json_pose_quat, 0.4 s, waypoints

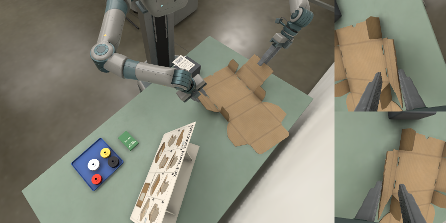R 682 -138 125, -2 47 -88, -3 88 47, 36. L 664 267 127, 2 -46 -89, -4 89 -46, 36. Base. Camera 1101 -507 1000, -43 18 -88, 47 88 -5
{"right": {"position": [0.682, -0.138, 0.125], "rotation": [0.005, 0.019, -0.970, -0.241], "gripper": 0.036}, "left": {"position": [0.664, 0.267, 0.127], "rotation": [0.006, -0.022, 0.971, -0.238], "gripper": 0.036}, "base": [0.000, 0.000, 0.000]}

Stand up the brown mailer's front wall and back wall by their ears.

{"right": {"position": [0.680, -0.153, 0.190], "rotation": [0.003, 0.021, -0.970, -0.242]}, "left": {"position": [0.662, 0.281, 0.190], "rotation": [0.004, -0.022, 0.970, -0.240]}, "base": [0.000, 0.000, 0.001]}
